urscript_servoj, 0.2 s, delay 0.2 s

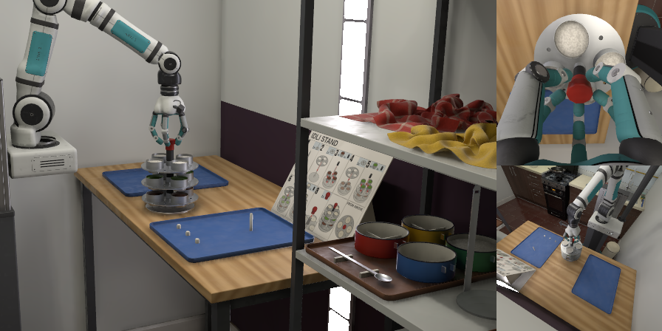R joints 18 5 120 0 55 -143, 463 -127 231, 0 0 -100, -57 82 0, 42, tips 0 -29 146, 27 -9 146, 17 24 146, -17 23 147, -28 -9 146. Torso joints 724. Base. Camera -348 -2233 707, 45 86 -24, 89 -46 2
servoj([0.3081, 0.0794, 2.0944, 0.0008, 0.9677, -2.4881])
rq_move(187)
set_thumb([0.000, -0.029, 0.146])
set_index([0.027, -0.009, 0.146])
set_middle([0.017, 0.024, 0.146])
set_ring([-0.017, 0.023, 0.147])
set_little([-0.028, -0.009, 0.146])
set_torso([0.724])
set_base([0.000, 0.000, 0.0000])

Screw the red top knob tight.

servoj([0.3074, 0.0780, 2.0954, -0.0008, 0.9690, -2.8975])
rq_move(204)
set_thumb([0.000, -0.022, 0.146])
set_index([0.020, -0.006, 0.146])
set_middle([0.013, 0.019, 0.146])
set_ring([-0.015, 0.021, 0.147])
set_little([-0.026, -0.008, 0.146])
